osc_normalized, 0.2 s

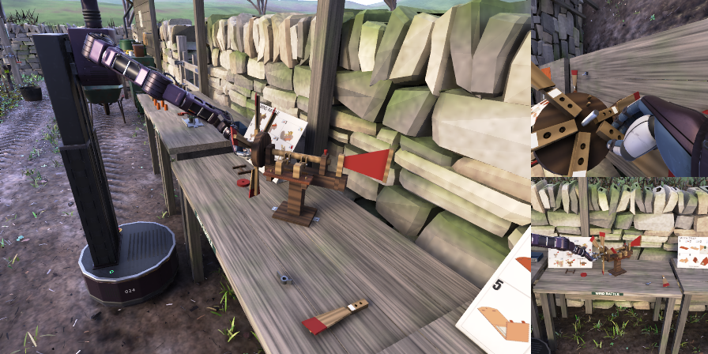R 582 -543 212, 73 -68 0, -34 -37 -87, 12, tips 12 24 104, 20 49 105, 4 50 105, -9 36 47, -18 35 43. Base. Camera 266 -1545 617, 31 84 -44, 94 -33 3

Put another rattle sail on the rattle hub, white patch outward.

[0.015, -0.032, -0.006, 0.038, -0.043, -0.028, 1.00, 0.000, 0.000, 0.000, 0.000, 0.000, 0.000, 0.000, 0.000, 0.000, 0.000, 0.000, 0.000, 0.000, 0.000, 0.000, 0.000, 0.000, 0.000]
